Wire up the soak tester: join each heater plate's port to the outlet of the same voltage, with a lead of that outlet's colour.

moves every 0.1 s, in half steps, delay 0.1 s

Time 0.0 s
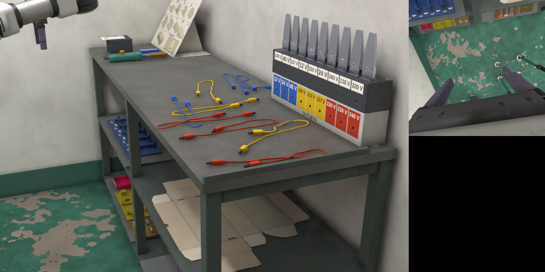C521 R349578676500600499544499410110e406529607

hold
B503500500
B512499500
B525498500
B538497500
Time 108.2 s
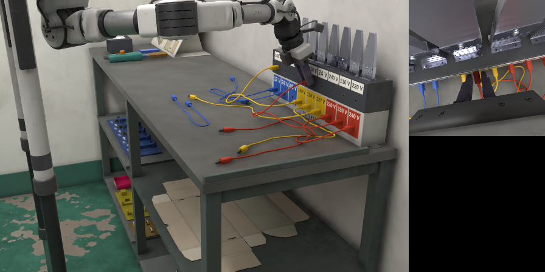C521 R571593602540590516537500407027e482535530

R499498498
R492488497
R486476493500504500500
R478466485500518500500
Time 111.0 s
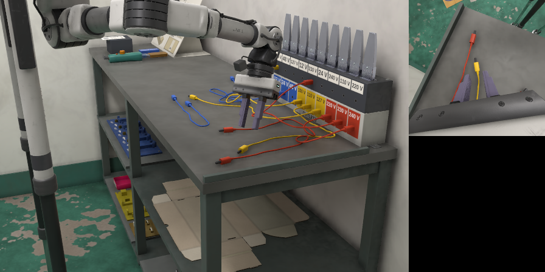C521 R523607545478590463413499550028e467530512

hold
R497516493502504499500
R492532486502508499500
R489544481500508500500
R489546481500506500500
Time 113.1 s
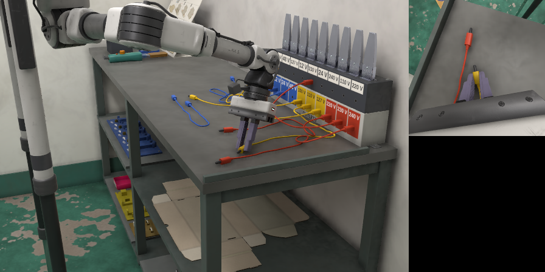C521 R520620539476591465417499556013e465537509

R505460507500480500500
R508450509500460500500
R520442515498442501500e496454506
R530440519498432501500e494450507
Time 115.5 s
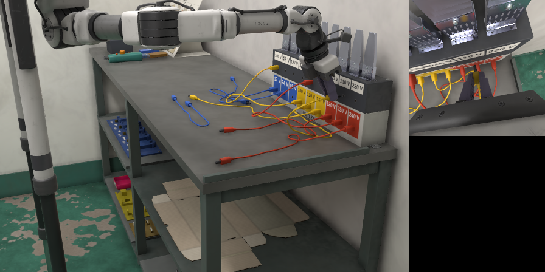C521 R580594564539590517538501407013e474538518

hold
R502500499
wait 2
R503498503
R508498503499500498500
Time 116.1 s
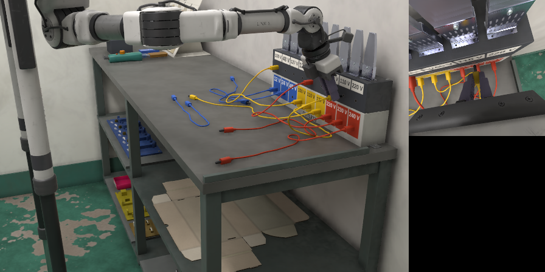C521 R581594564539590517537501407013e474538519

R511500504
R511500506
R514500507
R518500507
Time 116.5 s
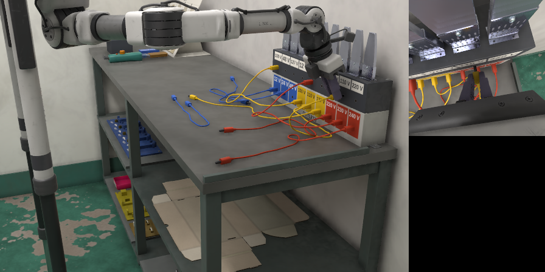C521 R583593565540590516538500407013e476539521

R521500508
R523500507
R526500510
R527500512
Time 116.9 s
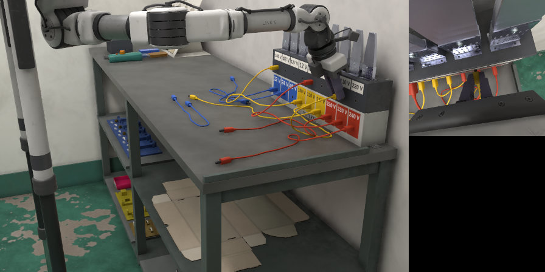C521 R585593565538591516538501407013e478539524

R521500508
hold
hold
R511500504
R500500500e488494483
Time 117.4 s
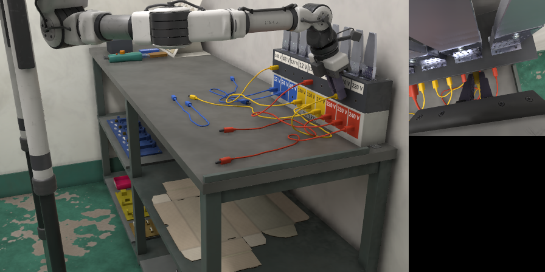C521 R586593566537591516538500407013e479539525

R497500499e489492485
R497500499
hold
hold
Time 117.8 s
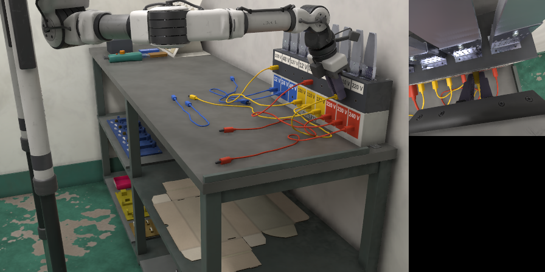C521 R586593566540590516538500407013e478538523

R498500501502500499519
hold
R497500499
hold
hold
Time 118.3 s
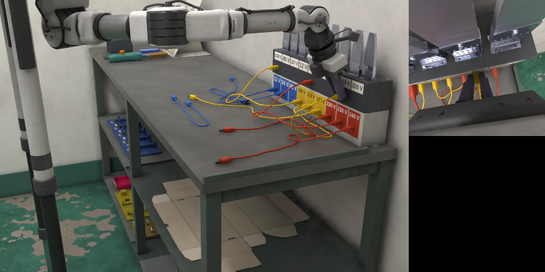C521 R586593566540590517538500407021e478539523

hold
R497494499
R489482496
R481470491500510500500
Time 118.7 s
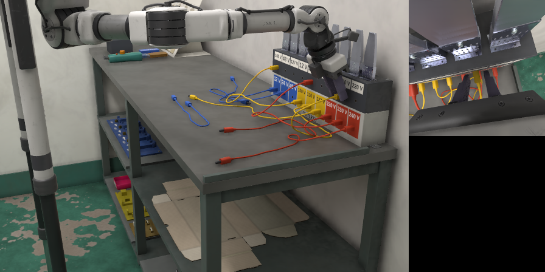C521 R585593566540590517537501407032e477538522

R470462487500528500500
R457466482498544501500
R442474473501558502500e464440472
R433486466501568502500
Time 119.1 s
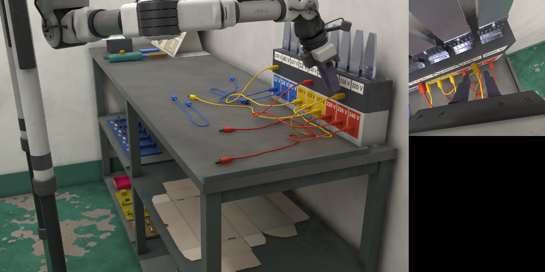C521 R579586563543590508519500402032e473532518

R429500461500572500500
R429508461500572500500
R429512461501572502500e479468492
R427514462501572502500e483470496
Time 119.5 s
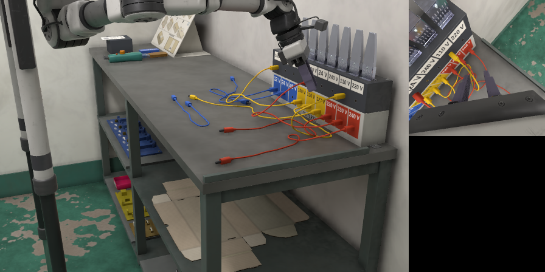C521 R564585555542590486468500405032e465521513

R429516461501572502500e487494490
R429518461503574501500e491516484
R429520463503574501500
R431522462500572500500
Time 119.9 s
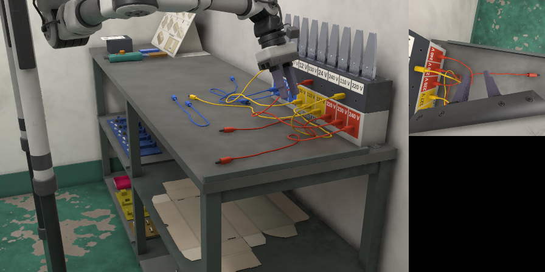C521 R548588547528590468424500435032e462519510

R431524462500572500500
R431526462501572502500e489504490
R431528462501572502500e489504490
R431528462501572502500e485506487
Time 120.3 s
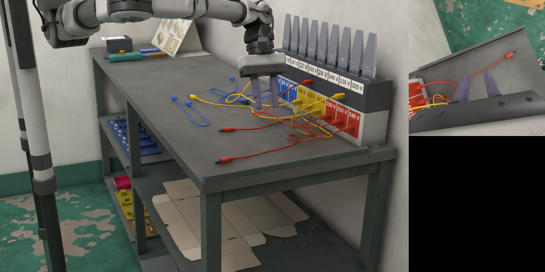C521 R533593539507590458401500483032e459521508

R434530463501572502500e483502486
R441532465500570500500e482506484
R450530472500566500500e484514483
R462532477502556499500e489522485
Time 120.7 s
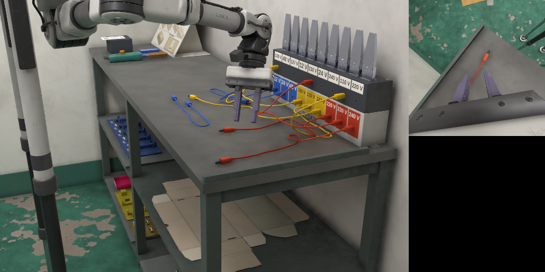C521 R519599531485590460407500536032e456522505

R478532485500542500500
R487526490500524500500
R490520491500510500500
R492510492
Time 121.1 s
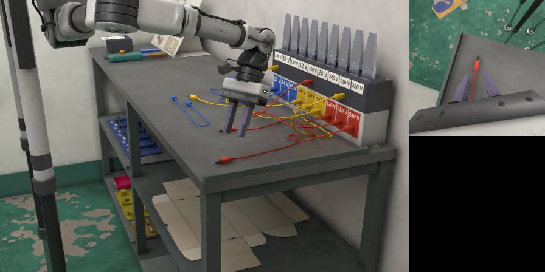C521 R513606527473591467423500564032e454527502

hold
hold
R500500500
hold
R498508496500502500503
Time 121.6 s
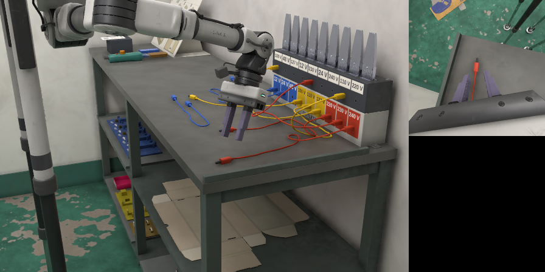C521 R512607526473591468423500564032e453527501

R496524491500504500500
R491538484500506500500
R488546481501508502500
R486544482502506499500e495518493
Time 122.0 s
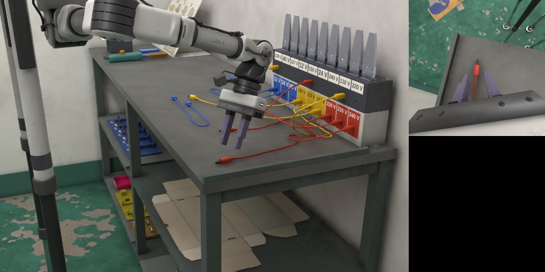C521 R510613524471590469426500567035e453530500

R487536486502504499500
R491524489500502500500
R495516493
R499510498
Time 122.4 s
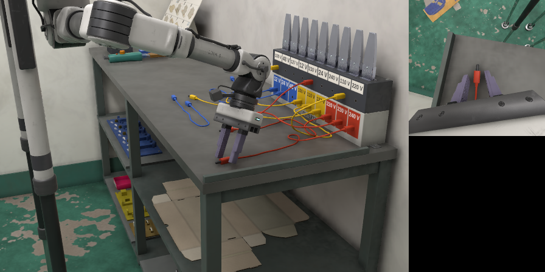C521 R508620521470591470428499569035e451533499

R500504500
hold
R500504500500500500465
hold
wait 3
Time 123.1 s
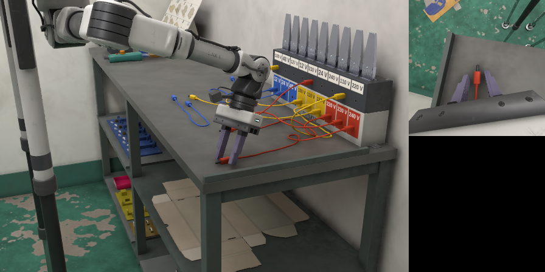C521 R508620521470591470428499569032e451534499

hold
hold
hold
R501488502
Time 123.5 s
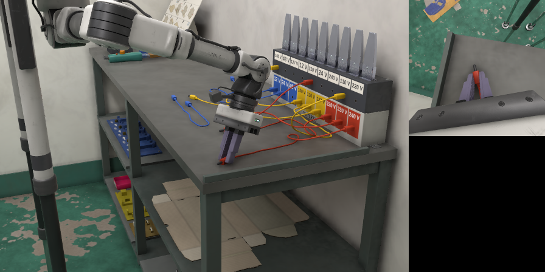C521 R508620521470591470428499569013e451534499

R504472505500496500500
R508452508500482500500
R510438513500464500500
R521430523500446500500e501450513
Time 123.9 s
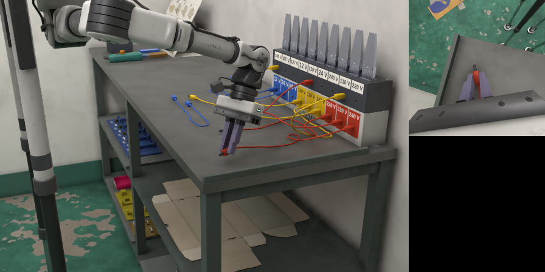C521 R509613522473591467422499562013e451531499

R534430533498434501500e505448517
R547440543498428501500e513460520
R557454551500426500500e519472522
R563464555500426500500e520478522
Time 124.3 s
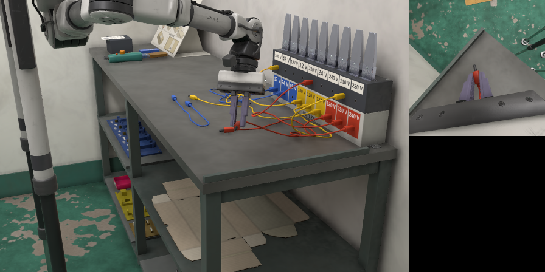C521 R518599530492590458401499517013e452521502

R564470557500428500500
R566474556499428498500
R566478556499428498500e517496514
R567478558500426500500e515496513
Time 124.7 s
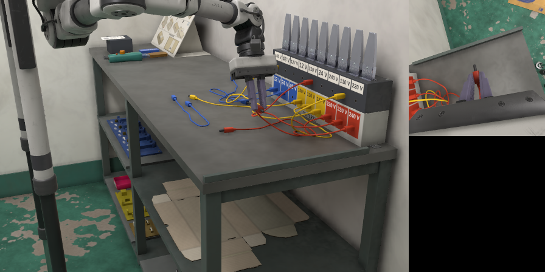C521 R532593542515590460407500463013e456518507

R567480558500426500500e514502511
R567484558500426500500e515510509
R569486557499428498500e517514508
R569488557499428498500e519520509
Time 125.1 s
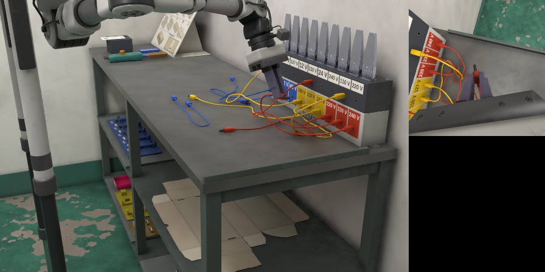C521 R546589555534590474440500420013e460519509

R570490559500426500500e522526510
R569494557502426499500e525530513
R568500555502428499500e530536518
R562510547499430498500e530544518
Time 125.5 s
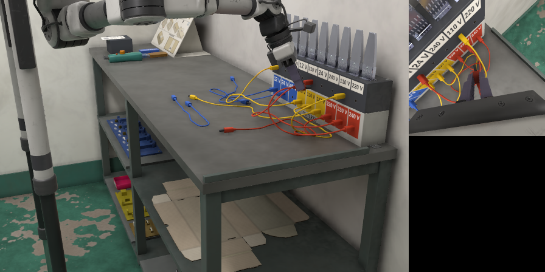C521 R561587567543590496490501400013e465524512

R554520538499434498500e530548518
R541526524500448500500
R528528514500466500500
R522520510500482500500
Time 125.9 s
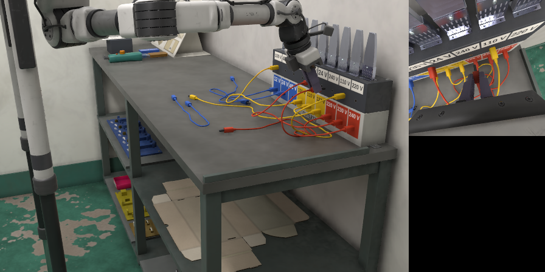C521 R572592574540590515533501406013e472533516

R519508509
R515500504
R510498502
hold
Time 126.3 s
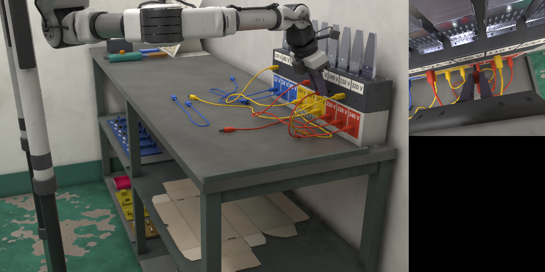C521 R576593576539590517538501407013e475537519

hold
hold
R503500501501500497500
R508498503
R511498504
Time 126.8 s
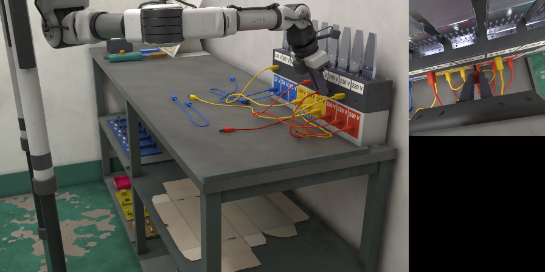C521 R577593576540590517537501407013e475537520

R511500506
R514500507
R518500507
R522500510
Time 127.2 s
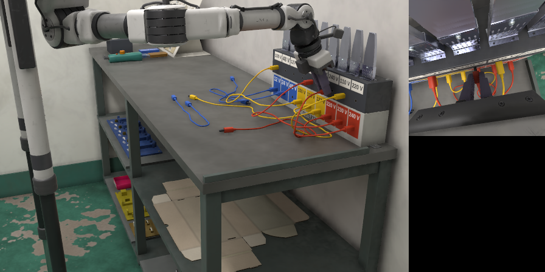C521 R579593577540590517538501407013e477538522

R522500510
R526500510e510496518
R526500510
hold
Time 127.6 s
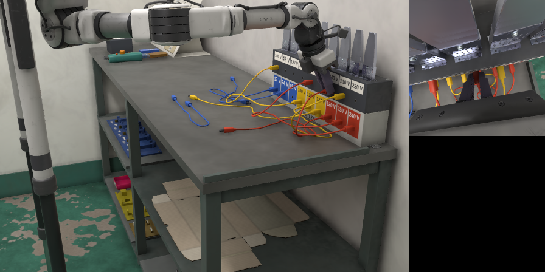C521 R581593578538591516538501407013e479538525

R524500509
hold
hold
R511500504
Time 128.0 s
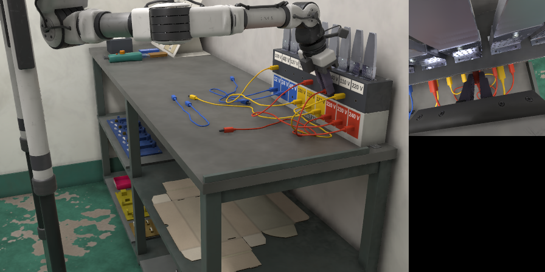C521 R581593578537591516538501407013e479537526

R500500500
R497500499
hold
hold
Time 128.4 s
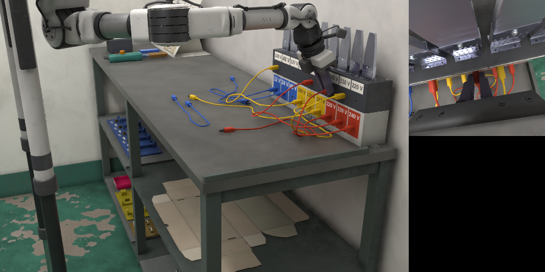C521 R581593578540590517538501407013e478537524

R498500501500500500515
hold
hold
hold
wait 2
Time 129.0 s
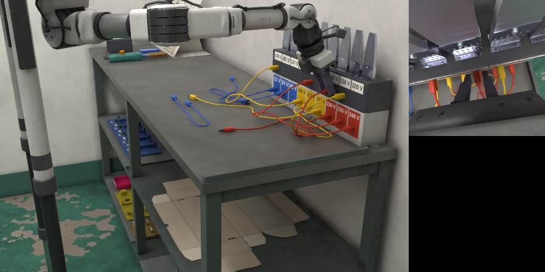C521 R580593578540590517538501407028e478537523

R499498498
R494490496
R487482495500498500500
R482476493500482500500
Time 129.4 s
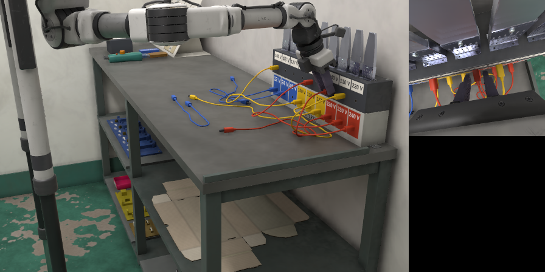C521 R580592577540590517538501407028e477537523

R476472491500464500500
R465472489500446500500e479506472
R456474489500434500500e476508471
R446482491498428501500e481516476
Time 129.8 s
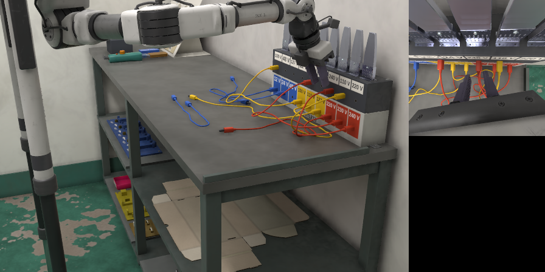C521 R573586575533590528564500423028e474537518

R438492492498426501500e481522478
R434500494498426501500e483522481
R435506496500426500500e493522490
R435508496500426500500e498520495
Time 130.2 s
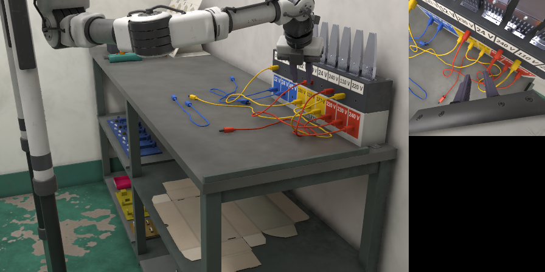C521 R560584574514590541595500468028e470541513

R433512497498426501500e499516498
R434514498498426501500e503516501
R435516500498426501500e503514503
R435516500500426500500e503508503
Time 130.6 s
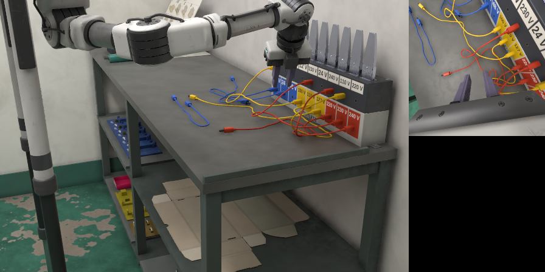C521 R545587573491590542598500522028e469545512

R435518500500426500500e504510505
R437518501498428501500e508510508
R438522503498428501500e508502508
R438526503498426501500e506486504
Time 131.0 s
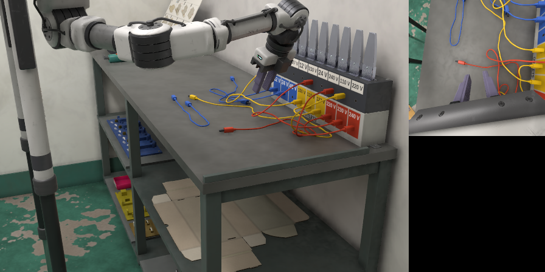C521 R531591574470590531572500570028e469547513

R441526504500426500500
R448532505500428500500
R458538508500428500500
R476540510498430501500
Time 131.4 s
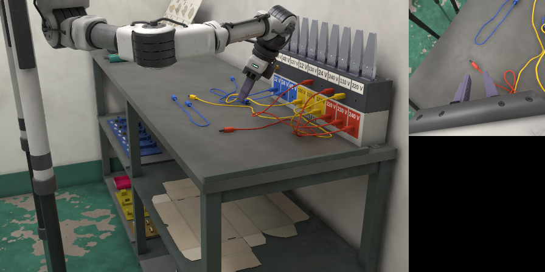C521 R519597575459590511525500597028e471547514

R494538511498436501500
R508532508500450500500
R509526505500466500500
R502518504500482500500
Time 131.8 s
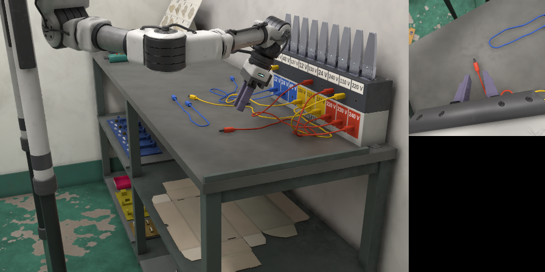C521 R518605577458590492482500598028e475551520

R494512501
R493506499
R497502499
hold
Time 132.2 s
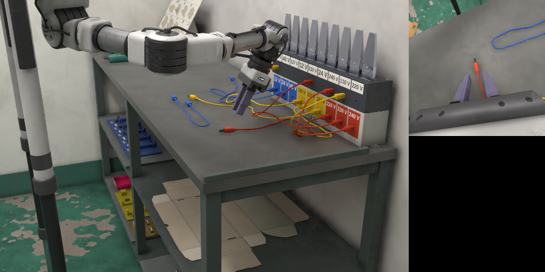C521 R517607577458590490477500597028e476553521

hold
R493516499e495494493
R485532496e493486490
R480542494e493480488
R478546494e489484485
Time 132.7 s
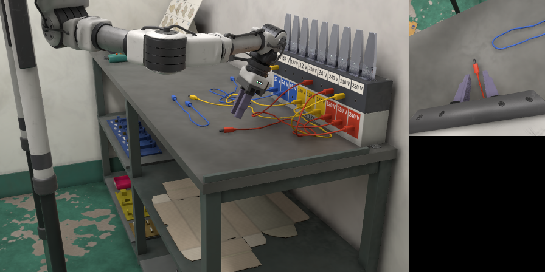C521 R516610576458590490477500597028e475551519

R480540494e491500489
R485530496e492510491
R490520498e492506491
R495514498
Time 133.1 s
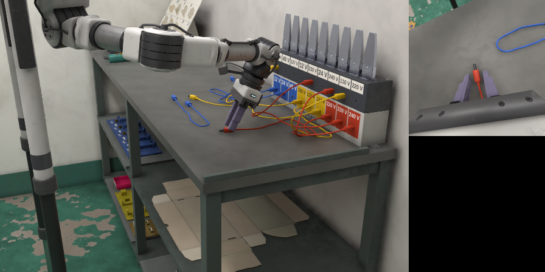C521 R512619575458590490477500597028e473550517

hold
R500504500500500500472
hold
hold
hold
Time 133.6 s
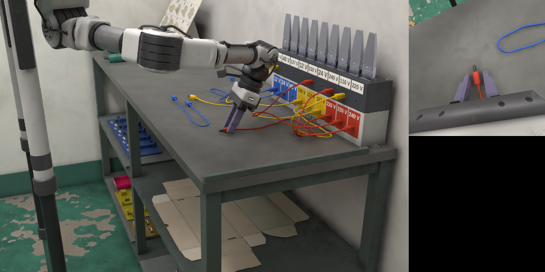C521 R511620575458590490477500597028e473551517

hold
hold
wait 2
R502490499
R504474498500504500500
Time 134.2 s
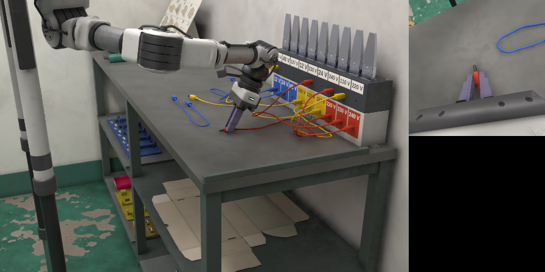C521 R511620575458590490477500597013e473551517

R507456501500518500500
R510446502500536500500
R516436497500554500500e485472480
R525430493500568500500
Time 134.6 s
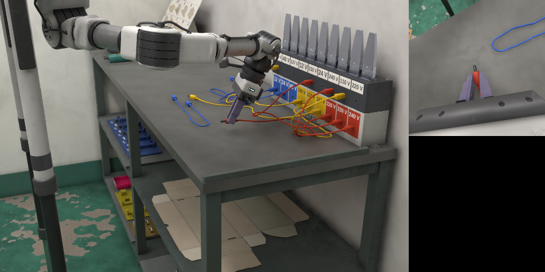C521 R512612575458590496491500600013e472548515

R538430488502572499500
R549436483502572499500e481472482
R558446479501572502500e486470489
R565456474501574502500e490476491
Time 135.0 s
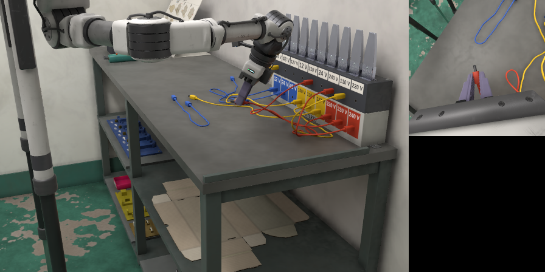C521 R520597573462591518542500591013e468542511

R568462470500574500500
R568466470499572498500
R570468471500572500500e490488493
R572472471500572500500e495480498
